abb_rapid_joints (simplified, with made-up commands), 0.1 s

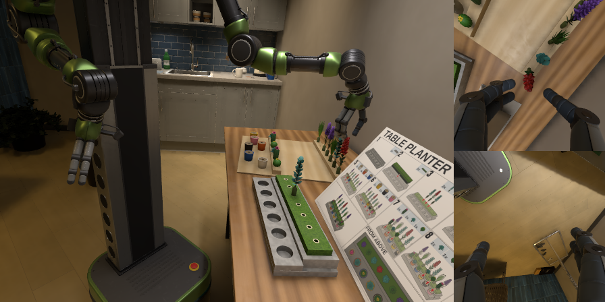R joints -2 -41 117 1 -107 34, 138 -266 119, 7 -35 -93, 89 -40 22, 126, tips 0 -75 146, 12 74 147, -12 74 147. L joints 20 21 73 -30 -67 -128, 591 457 191, 0 0 -100, 41 91 0, 45, tips 0 31 146, 12 -30 146, -12 -31 147. Torso joints 828. Base. Camera 796 -467 453, -58 71 -40, 75 65 6
T_ROB_R: MoveAbsJ [-2.2,-41.2,117.0,0.6,-107.0,34.4], v10, fine, tool0;
T_ROB_R: g_MoveTo 126.1;
T_ROB_R: Set_thumb [0.0,-74.9,145.6];
T_ROB_R: Set_index [11.5,73.7,146.7];
T_ROB_R: Set_middle [-11.5,73.7,146.7];
T_ROB_L: MoveAbsJ [19.6,20.5,72.8,-30.2,-66.6,-128.2], v10, fine, tool0;
T_ROB_L: g_MoveTo 44.8;
T_ROB_L: Set_thumb [0.0,31.3,145.8];
T_ROB_L: Set_index [11.5,-30.4,146.4];
T_ROB_L: Set_middle [-11.5,-30.6,146.8];
Set_torso [828.3];
Set_base [0.0,0.0,0.0];

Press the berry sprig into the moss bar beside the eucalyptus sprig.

T_ROB_R: Set_index [11.5,73.6,146.8];
T_ROB_R: Set_middle [-11.5,73.6,146.8];
T_ROB_L: MoveAbsJ [19.6,21.2,65.7,-31.8,-61.0,-124.5], v300, fine, tool0;
T_ROB_L: g_MoveTo 34.8;
T_ROB_L: Set_thumb [0.0,25.3,145.8];
T_ROB_L: Set_index [11.5,-25.4,146.4];
T_ROB_L: Set_middle [-11.5,-25.7,146.8];
